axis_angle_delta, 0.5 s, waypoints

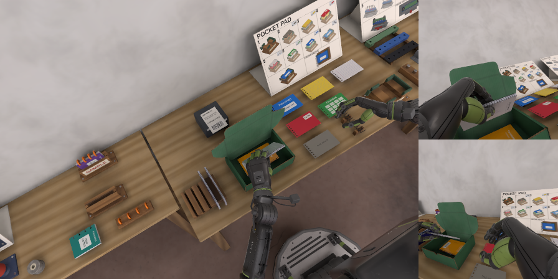R 446 -223 202, 18 74 -65, 97 0 26, 25, tips 15 27 125, 21 67 125, 4 67 125, -12 68 122, -28 69 109. L 496 61 148, 54 -58 -61, -72 5 -69, 2, tips 15 -38 124, 21 -55 126, 4 -55 125, -12 -54 122, -27 -53 109. Base. Camera 187 324 1070, 46 -12 -88, -49 -86 -15

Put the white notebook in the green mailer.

right position: 0.0 0.0 0.0; rotation: -0.78 -0.61 -0.13 0.9; thumb: 0.0 0.0 0.0; index: 0.0 0.0 0.0; middle: 0.0 0.1 0.0; ring: 0.0 0.0 0.0; little: 0.0 0.0 0.0
left position: 0.7 0.1 -1.2; rotation: -0.67 0.29 0.69 0.1; gripper: 0.0; thumb: -0.2 -1.2 -0.5; index: -0.1 0.8 -0.4; middle: 0.0 0.2 -0.1; ring: 0.0 0.2 -0.1; little: 0.1 0.1 0.0
base: 0.0 -0.1 0.0
